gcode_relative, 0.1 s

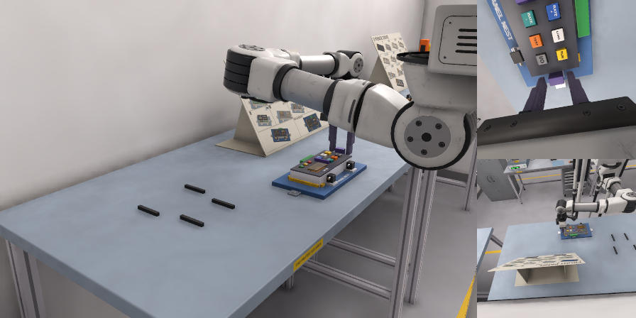R 544 -378 50, 0 0 -100, 100 -2 0, 37. Base. Camera 100 680 416, 56 -76 -34, -80 -60 0

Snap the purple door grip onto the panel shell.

G91 G1 X0.4 Y0.3 Z4.0
